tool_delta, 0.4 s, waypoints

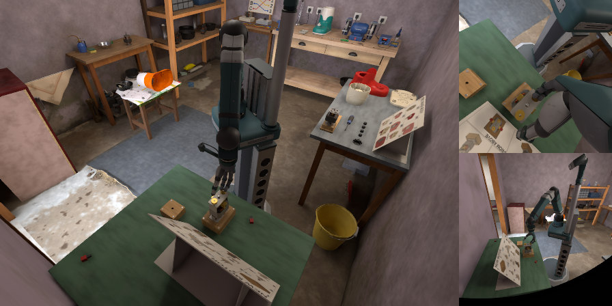R -23 686 561, -30 81 -50, 40 58 71, 71, tips 15 2 124, 23 86 126, 7 90 124. Base. Camera 883, 1 67 75, 100 -2 0

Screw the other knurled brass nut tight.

R508502513503516525515t500500500i502520497m500509502 B500500500
